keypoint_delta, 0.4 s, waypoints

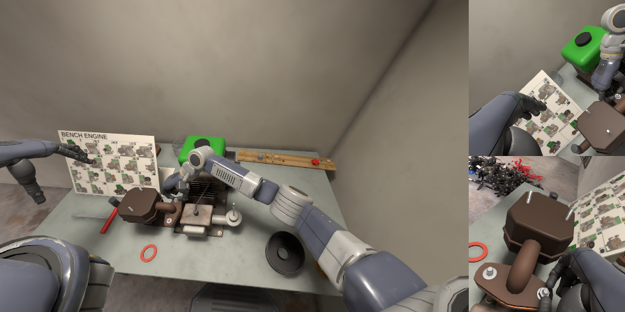R -226 569 293, -4 97 -25, -99 1 17, 4, tips 17 33 106, 18 61 108, 7 43 74, -9 40 65, -21 39 59. L -410 314 219, 0 100 0, -25 0 -97, 96, tips 15 12 123, 21 -106 124, 4 -106 125, -13 -107 122, -28 -104 102. Base. Head 5 47. Camera 675, 0 73 68, 100 0 0

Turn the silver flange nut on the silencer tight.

R505500498485500500495500505t501508497i502493497m500500495r499500495l501500496 L500500500500500500500500500 B500500500
